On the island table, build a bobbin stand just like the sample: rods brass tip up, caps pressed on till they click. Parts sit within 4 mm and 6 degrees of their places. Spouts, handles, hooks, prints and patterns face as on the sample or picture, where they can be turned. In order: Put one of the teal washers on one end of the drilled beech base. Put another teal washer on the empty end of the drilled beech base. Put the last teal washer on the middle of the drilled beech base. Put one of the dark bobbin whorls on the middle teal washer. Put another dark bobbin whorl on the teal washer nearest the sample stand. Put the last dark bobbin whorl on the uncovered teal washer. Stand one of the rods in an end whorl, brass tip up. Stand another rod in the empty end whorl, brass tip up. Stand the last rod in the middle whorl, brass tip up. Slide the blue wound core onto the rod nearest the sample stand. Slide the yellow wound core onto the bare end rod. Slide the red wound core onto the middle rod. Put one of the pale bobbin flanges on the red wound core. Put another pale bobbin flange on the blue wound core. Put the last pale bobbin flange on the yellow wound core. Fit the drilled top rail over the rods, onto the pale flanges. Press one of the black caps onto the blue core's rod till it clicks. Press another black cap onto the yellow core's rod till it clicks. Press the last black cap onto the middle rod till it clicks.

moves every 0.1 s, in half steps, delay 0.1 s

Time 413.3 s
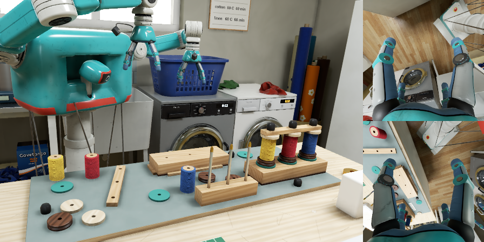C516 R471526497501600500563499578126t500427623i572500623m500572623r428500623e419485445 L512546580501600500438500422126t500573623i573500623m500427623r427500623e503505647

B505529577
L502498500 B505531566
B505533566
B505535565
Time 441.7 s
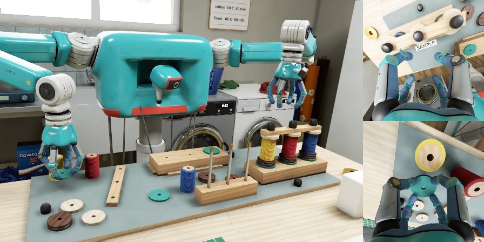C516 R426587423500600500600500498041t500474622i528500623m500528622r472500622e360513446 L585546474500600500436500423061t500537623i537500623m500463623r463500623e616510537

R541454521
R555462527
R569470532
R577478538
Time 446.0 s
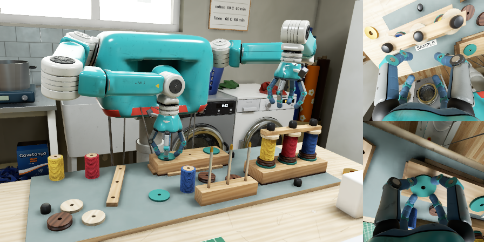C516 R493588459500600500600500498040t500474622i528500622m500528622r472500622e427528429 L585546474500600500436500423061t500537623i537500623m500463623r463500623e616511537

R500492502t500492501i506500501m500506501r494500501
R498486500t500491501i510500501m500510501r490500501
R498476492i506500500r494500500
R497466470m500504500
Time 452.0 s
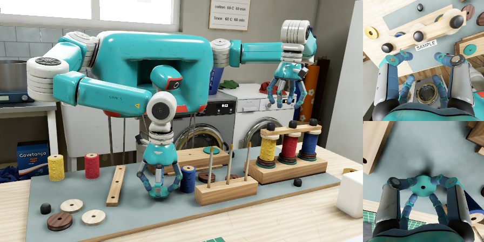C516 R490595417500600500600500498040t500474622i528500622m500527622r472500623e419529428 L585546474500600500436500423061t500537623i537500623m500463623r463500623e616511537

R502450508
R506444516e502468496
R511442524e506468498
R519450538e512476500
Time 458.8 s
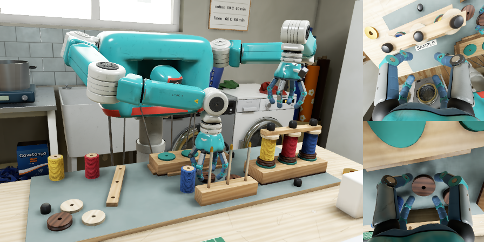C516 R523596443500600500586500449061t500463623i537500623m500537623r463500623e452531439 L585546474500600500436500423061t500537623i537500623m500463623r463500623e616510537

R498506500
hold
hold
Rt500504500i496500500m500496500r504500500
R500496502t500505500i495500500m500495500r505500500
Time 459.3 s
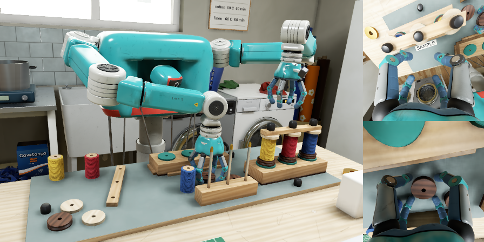C516 R523599443500600500586500449061t500463623i537500623m500537623r463500623e452533439 L585546474500600500436500423061t500537623i537500623m500463623r463500623e616510537

Rt500505500i495500500
Rt500505500i495500500m500495500r505500500
Rt500505500i495500500m500495500r505500500
Rt500505500i495500500m500495500r505500500
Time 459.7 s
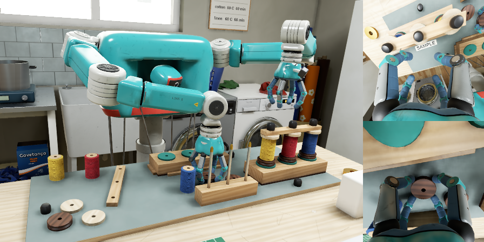C516 R523599443500600500586500449049t500469623i531500623m500531623r468500623e452533439 L585546474500600500436500423061t500537623i537500623m500463623r463500623e616510537

Rt500501500i499500500m500498500r505500500
Rt500504498i494500498m500494498r506500498
Rt500512496i483500494m500484494r515500494
Rt500519492i474500488m500475489r524500489
Rt500519492i473500487m500474488r525500488
Ri473500488r525500489
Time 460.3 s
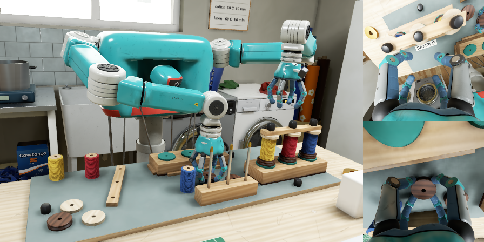C516 R523599443500600500586500449044t500471623i529500623m500529623r471500623e452533439 L585546474500600500436500423061t500537623i537500623m500463623r463500623e616510537

Ri474500488
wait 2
R498488502
R498476502
R496458506
R492444516
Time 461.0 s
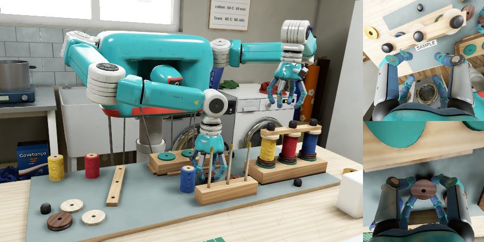C516 R523596443500600500586500449044t500472623i529500623m500529622r472500622e452532439 L585546474500600500436500423061t500537623i537500623m500463623r463500623e616510537

R479434537e484462484
R465434559
R458446567500500502500
R462462563
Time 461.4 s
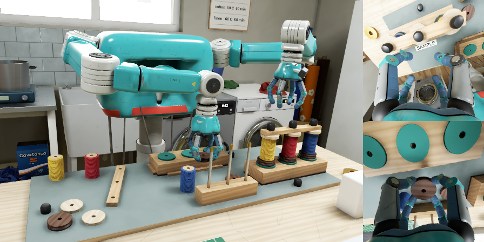C516 R520585449501600500586499449044t500472623i529500623m500529622r472500622e448524435 L585547474500600500436500423061t500537623i537500623m500463623r463500623e616511537

R473478547
R483490530
R492496514
hold
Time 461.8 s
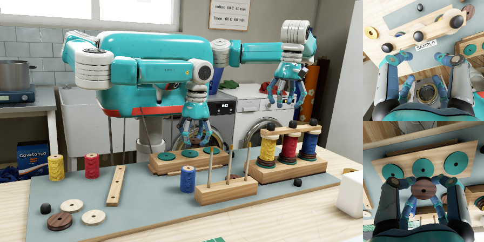C516 R513578461500600500586500449044t500472623i529500623m500529622r472500622e446523434 L585546474500600500436500423061t500537623i537500623m500463623r463500623e616511537

hold
hold
hold
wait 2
R498504508
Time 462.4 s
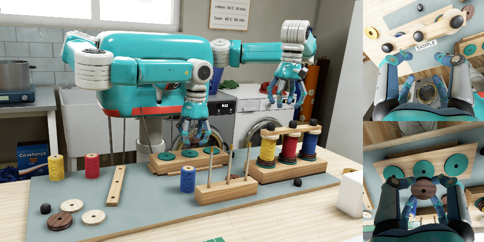C516 R513578461500600500586500449044t500472623i529500623m500529622r472500622e446523434 L585546474500600500436500423061t500537623i537500623m500463623r463500623e616511537

R496512514
R495522520
R495528524
R495528520
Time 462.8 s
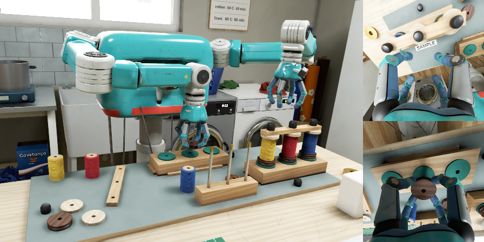C516 R512581464500600500586500449044t500472623i529500623m500529622r472500622e446525434 L585546474500600500436500423061t500537623i537500623m500463623r463500623e616511537

R496526512
R498518504
R500510502
hold
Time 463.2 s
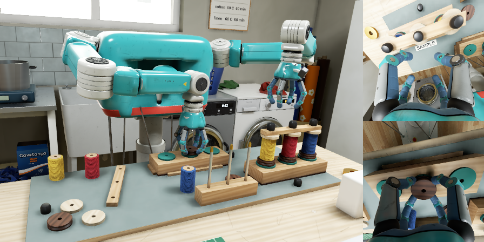C516 R511588467500600500586500449044t500472623i529500623m500529622r472500622e447528435 L585546474500600500436500423061t500537623i537500623m500463623r463500623e616511537

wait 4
R498498502
R498496502
hold
Rt500514495i480500493m501480493r519500493
Rt500505498i493500498m500493498r507500498
R500496500t500499500i501500500m500501500r499500500
R500494500t500498500i502500500m500502500r498500500
R498492502t500500499i500500499m500500499r500500499 Lt500499500i498500500m500501500r501500500
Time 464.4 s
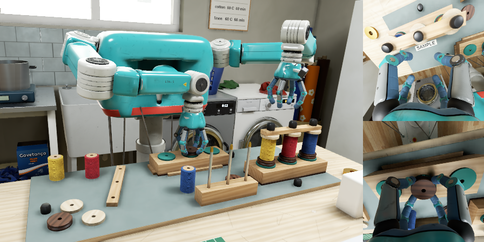C516 R511588467500600500586500449045t500471623i529500623m500529623r471500623e447528435 L585546474500600500436500423061t500537623i537500623m500463623r463500623e616511537

R498484502t500499500i501500500m500501500r499500500 L496496498500504500500i499500500
R494476496t500495500i504500500m500505500r495500500 L490496494500508500500e496492490
R481468480t500494500i506500500m500506500r494500500 L480496488500516500500e494482486
R465468461t500495500i505500500m500505500r495500500 L472494481500524500500
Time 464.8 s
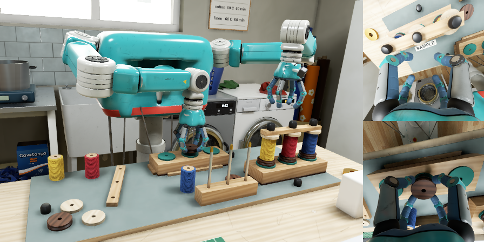C516 R511585466500600500586500449050t500468623i532500623m500532623r469500623e446527435 L584546473500600500434500425060t500536623i536500623m500463623r463500623e615510536

R445478443m500502500 L467492477500532500500
R434490428r499500501 L463492473500536500500
R428498420m500500501 L461492471500536500500e483486462
R428500420 L463492473500536500500e481478464
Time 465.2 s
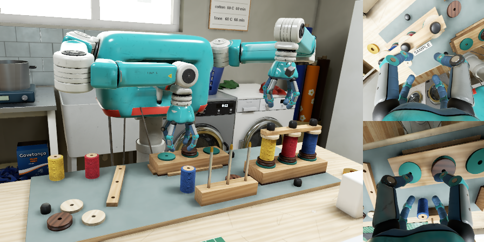C516 R500580454500600500586500449059t500464623i536500623m500536623r464500623e432524429 L577545468500600500419500442059t500536623i536500623m500463623r463500623e612509528

R428500420 L463492473498536500500
R430502422e416488494 L461494473500536500500
R430502422 L461496471500536500500
R428502422 L461500471500538500500
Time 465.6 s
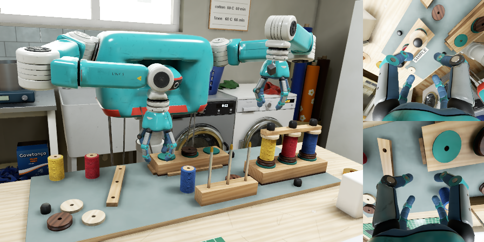C516 R484581436500600500586500449059t500464623i537500623m500536623r464500623e413522426 L569544461500600500406500466059t500536623i536500623m500463623r463500623e608506520

R430500422 L463504471500536500500
R430500420 L463508473500536500500
R430500420500500498500 L461518473498536500500
R428502420 L461528471498536500500
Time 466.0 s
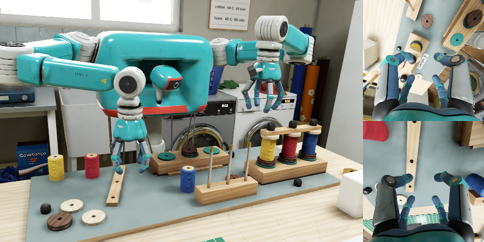C516 R470582420500600500586500449059t500464623i537500623m500536623r464500623e397520428 L562546455500600500400500491059t500536623i536500623m500463623r463500623e602508511

R430502422 L463540473500536500500
R430502422e468488509 L465556475500534500500
R430502422e476492507 L467576477500532502500
R434504426e484500506 L467588477500530502500
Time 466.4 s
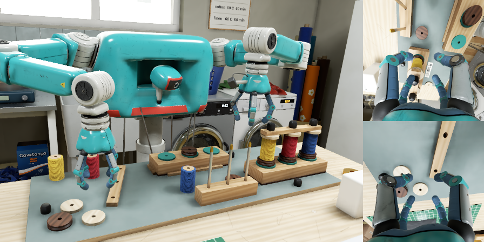C516 R452583400500600500586500449059t500464623i537500623m500536623r464500623e387519430 L553556448501600500402501522059t500536623i536500623m500463623r463500623e596513504

R444514437 L469594477498528500500
R455524451 L472596481498526500500
R475526473 L480586488500518500500
R490520490 L490568494500510500500
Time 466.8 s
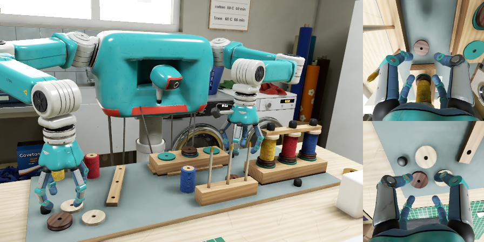C516 R439587385500600500586500449059t500464623i537500623m500536623r464500623e385520431 L546577442500600500409500542059t500536623i536500623m500463623r463500623e591524499

R498510500 L496546500
R500500502 L498528502
L498512502
hold
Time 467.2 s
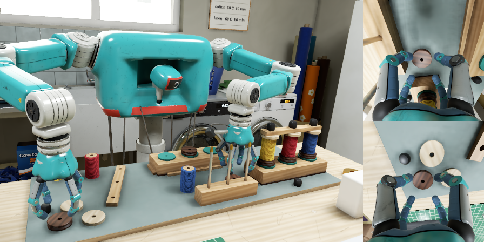C516 R438590384500600500586500449059t500464623i537500623m500536623r464500623e385522431 L545588441500600500412500547059t500536623i536500623m500463623r463500623e588530498

hold
hold
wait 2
L502506500
L502516500
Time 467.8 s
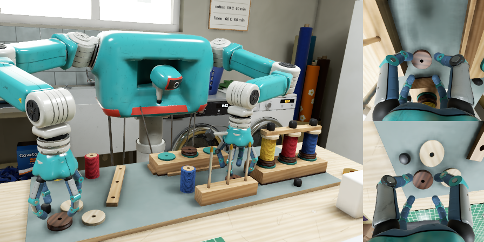C516 R438590384500600500586500449059t500464623i537500623m500536623r464500623e385522431 L545589441500600500411500546059t500536623i536500623m500463623r463500623e588530498

L502528500
L500532498
L500526500
L500516502
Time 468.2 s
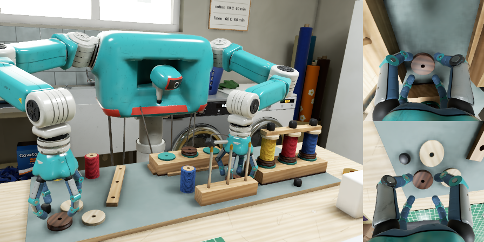C516 R438590384500600500586500449059t500464623i537500623m500536623r464500623e385522431 L545596441501600500411500546059t500536623i536500623m500463623r463500623e587533498

hold
hold
Lt500496500i495500500m500504500r504500500
Lt500495500m500505500r505500500
Lt500495500i495500500m500505500r505500500
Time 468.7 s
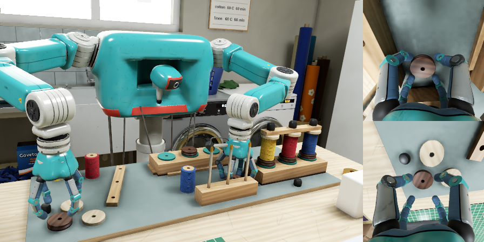C516 R438590384500600500586500449059t500464623i537500623m500536623r464500623e385522431 L545598441501600500411500546058t500535623i535500623m500464623r464500623e587534498

Lt500495500i494500500m500505500r505500500
Lt500495500i494500500m500505500r505500500
Lt500495500i494500500m500505500r505500500
Lt500496499i494500499m500505499r505500499
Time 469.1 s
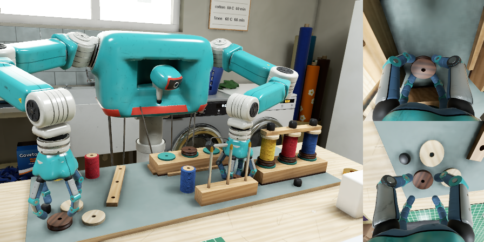C516 R438590384500600500586500449059t500464623i537500623m500536623r464500623e385522431 L545598441501600500411500546047t500530624i530500624m500469623r469500623e587534498

Lt500489496i484500494m500515495r515500495
Lt500483492i475500488m500524489r525500489
Lt500481491i473500486m500527487r527500487
Lt500482492i474500487m500526488r526500488
Li474500488
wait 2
L498490502
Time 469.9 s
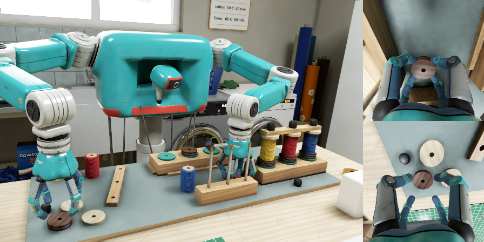C516 R438590384500600500586500449059t500464623i537500623m500536623r464500623e385522431 L545598441501600500411500546044t500528623i528500623m500471623r471500623e587534499

L498482502500502500500
L498474508500508500500
L496470516500514500500
L493472524500522500500
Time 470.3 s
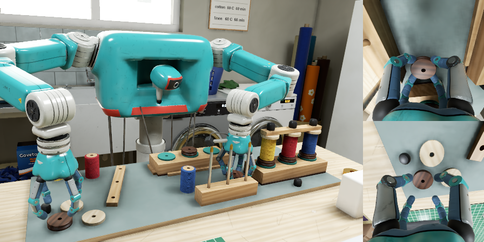C516 R438590384500600500586500449059t500464623i537500623m500536623r464500623e385522431 L545594442500600500413500550044t500528623i528500623m500471623r471500623e588533499

L491476528500528500500
L489476532500532500500
L487474536500534500500
L487472536500534500500
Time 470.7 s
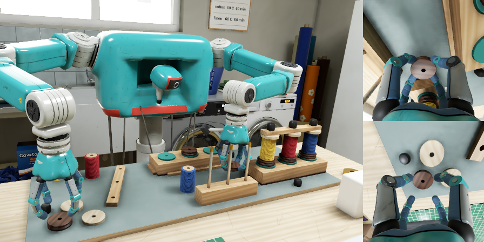C516 R438590384500600500586500449059t500464623i537500623m500536623r464500623e385522431 L543589448500600500427500568044t500528623i528500623m500471623r471500623e591530500

L487472536500536500500
L489474536500536500500
L487474536500536502500
L487474536500534502500
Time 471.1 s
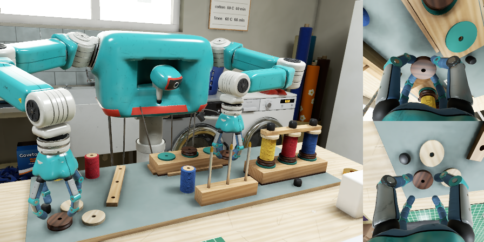C516 R438590384500600500586500449059t500464623i537500623m500536623r464500623e385522431 L540584455500600500448501585044t500528623i528500623m500471623r471500623e594527502

L487474536500536500500
L489474536500536498500
L487474536500536500500
L487474536502534500500
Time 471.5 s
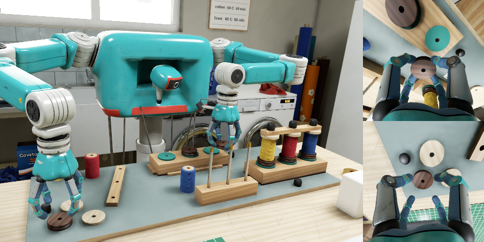C516 R438590384500600500586500449059t500464623i537500623m500536623r464500623e385522431 L537578463500600499473501596044t500528623i528500623m500471623r471500623e596523504

L489476534500532500500
L489486530500530500500
L491498524500524500500
L494508516500514500500
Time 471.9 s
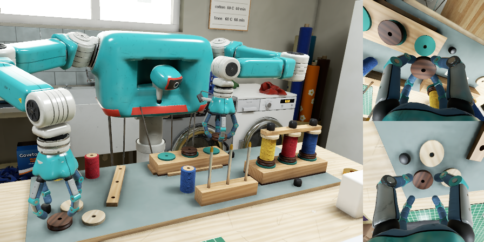C516 R438590384500600500586500449059t500464623i537500623m500536623r464500623e385522431 L535575470500600500497500600044t500528623i528500623m500471623r471500623e597521505

L498514508500506500500
L498510504
hold
hold
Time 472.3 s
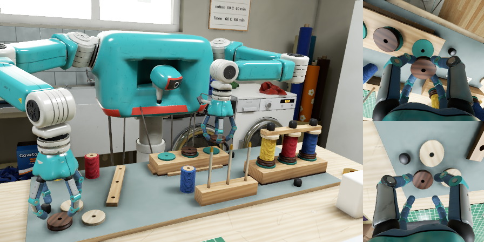C516 R438590384500600500586500449059t500464623i537500623m500536623r464500623e385522431 L534578471500600500502500600044t500528623i528500623m500471623r471500623e597522505

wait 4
L496502506
L492510510
L486522514
L482530518
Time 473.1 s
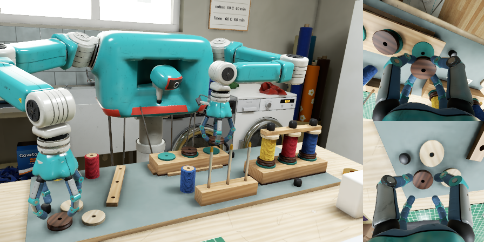C516 R438590384500600500586500449059t500464623i537500623m500536623r464500623e385522431 L533580472500600500501500600044t500528623i528500623m500471623r471500623e597523505

L486528514
L492524508
L498518504
L500508502
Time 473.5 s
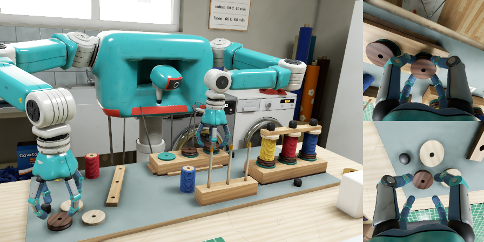C516 R438590384500600500586500449059t500464623i537500623m500536623r464500623e385522431 L530586474500600500501500600044t500528623i528500623m500471623r471500623e596528504

L500502502
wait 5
L498496502
hold
Lt500487495i480499492m499520492r520499492
Lt500495499i493500498m500507498r507500498
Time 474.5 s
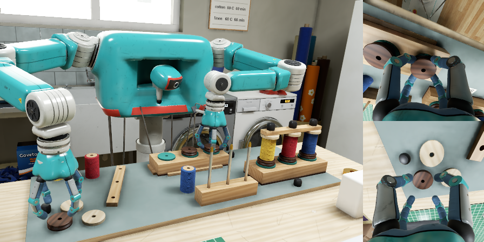C516 R438590384500600500586500449059t500464623i537500623m500536623r464500623e385522431 L530587475500600500501500600044t500528623i528500623m500471623r471500623e595529504

L500496502t500501500i501500500m500499500r499500500
Lt500502500i502500500m500498500r498500500
R500498502 L500494502t500503500i503500500m500497500r497500500
R498506502 L500486502t500504500i504500500m500496500r496500500
R498518502 L504476500t500505500i505500500m500495500r496500500
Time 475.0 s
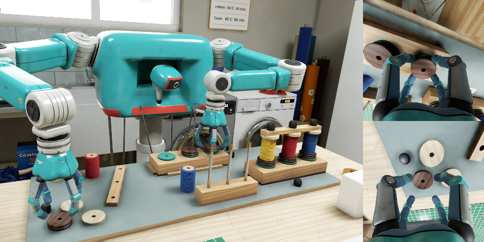C516 R438590384500600500586500449059t500464623i537500623m500536623r464500623e385522431 L530587475500600500501500600048t500530623i530500623m500468623r469500623e596528504

R498528500 L518464498500496500500m500497500
R496534500 L536454499500492500500
R496526502 L554446497500488500500
R500514502t500503501i496500501m500495500r505500500 L566438494500486500500t500496500i495500500m500504500r504500500
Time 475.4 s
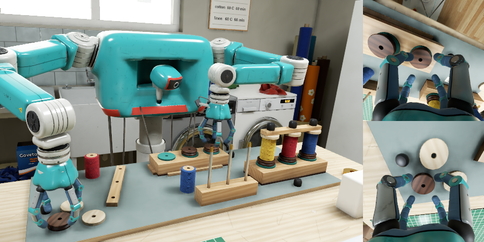C516 R438596384500600500586500449059t500464623i537500623m500536623r464500623e386525431 L535580474500600500498500600058t500535623i535500623m500464623r465500623e599524507

R500506502t500504501r506500500 L572434494500484500500t500488500i488500500m500511500r512500500
Rt500504500i495500500m500494499 L572436494502484500500t500488500i488500500m500511500
Rt500505500i494500500m500494500r506500500 L572438494502484498500t500488500i487500500m500512500r512500500
Rt500506500i494500500m500495500r506500500 L568440494500484498500t500495500i494500500m500511500
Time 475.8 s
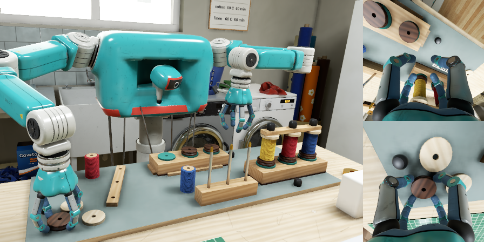C516 R438599384500600500586500449052t500467623i533500624m500532623r468500623e386527431 L550566473499600500487500599042t500527623i527500624m500472623r472500623e607515517

Ri494500500m500495500r506500500 L558448495500486500500t500495500i494500500m500505500r505500500
Rt500504499i494500498m500494498r507500498 L546458495500488500500t500496500i496500500m500505500r505500500
Rt500510496i483500494m500484494r517500494 L532470497t500495498i492500497m500505498r506500498
Rt500517492i474500488m500475488r526500487 L518482498500496500500t500498500i498500500m500502500r503500500
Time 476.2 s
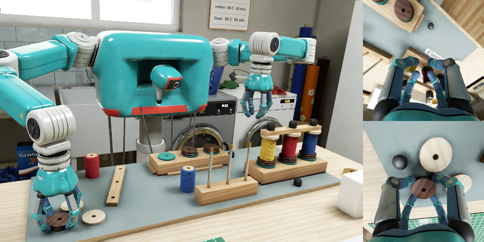C516 R438598384500600500586500449047t500470624i531500624m500530624r471500624e386527431 L563555472500600500476500597026t500520623i520500624m500480623r480500623e611508525

Rt500519492i473500488m500474488r527500487 L508490500r501500500
Li502500501
Rt500517493
hold
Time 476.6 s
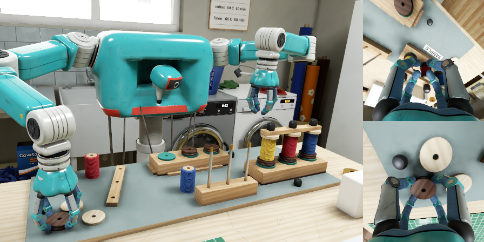C516 R438599384500600500586500449044t500471623i530500623m500528623r472500623e386527431 L566553471499600500474500597022t500518623i518500623m500482623r482500623e611507526

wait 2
R500490502
R500480504
R506468512
R515462522
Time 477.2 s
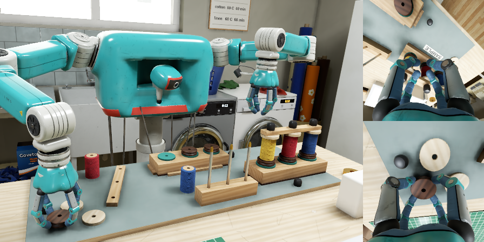C516 R438596384500600500586500449044t500471623i530500623m500528623r472500623e386526431 L566553471499600500474500597022t500518623i518500623m500482623r482500623e611507526

R531462539
R545466557
R554474571e510486494
R560478578
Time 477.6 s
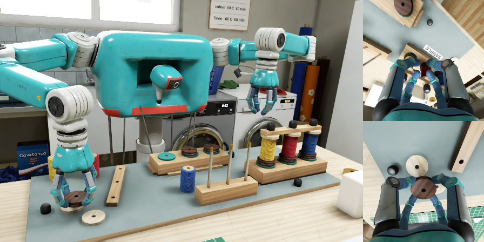C516 R446589394500600500586500449044t500471623i530500623m500528623r472500623e385522431 L566553471499600500474500597022t500518623i518500623m500482623r482500623e611507526

R564480582
R564482582
R562482580
R562482580
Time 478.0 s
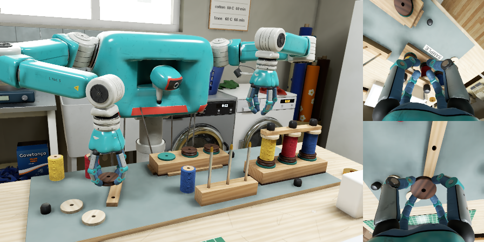C516 R460585412500600500586500449044t500471623i530500623m500528623r472500623e390521430 L566553471499600500474500597022t500518623i518500623m500482623r482500623e611507526

R564482580
R562482580
R562482582e566498492
R562482580500500502500e572498494
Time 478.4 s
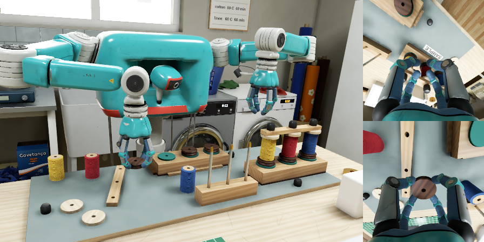C516 R473582427501600500586499449044t500471623i530500623m500528623r472500623e401522427 L566553471499600500474500597022t500518623i518500623m500482623r482500623e611507526

R564482580e578498496
R560484578
R552486569
R543488555
